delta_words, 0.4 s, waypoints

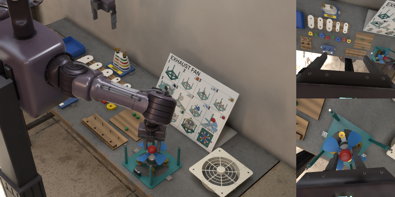R 6 1344 1244, 0 100 0, 98 0 -22, 45. L -202 985 1672, 0 100 0, 73 0 -68, 110. Base. Camera 1452, -1 65 76, 100 1 0

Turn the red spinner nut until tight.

R right 1 ccw 48 L right 0 B500500500
